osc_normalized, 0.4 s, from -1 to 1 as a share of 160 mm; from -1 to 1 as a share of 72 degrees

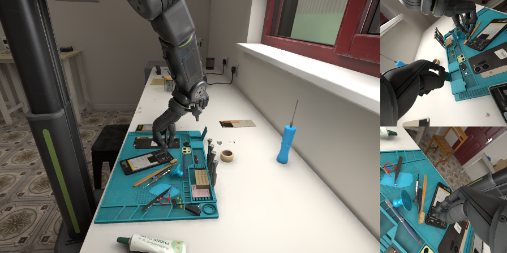R 278 -288 821, 10 4 -99, -99 2 -10, 1, tips 14 32 105, 20 42 105, 6 48 105, -8 35 51, -18 34 46. L 421 -119 842, -6 0 -100, -13 99 1, 0, tips 28 -65 79, 24 -89 104, 5 -33 54, -8 -32 49, -18 -31 46. Base. Camera 189 -866 1180, 24 86 -45, 96 -26 2

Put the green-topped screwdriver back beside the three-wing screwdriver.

[0.001, 0.004, 0.026, 0.000, 0.000, 0.000, 1.00, 0.000, 0.000, 0.000, 0.000, 0.000, 0.000, 0.000, 0.000, 0.000, 0.000, 0.000, 0.000, 0.000, 0.000, 0.000, 0.000, 0.000, 0.000, 0.000, 0.000, 0.000, 1.00, 0.000, 0.000, 0.000, 0.000, 0.000, 0.000, 0.000, 0.000, 0.000, 0.000, 0.000, 0.000, 0.000, 0.000, 0.000, 0.000, 0.000, 0.000]
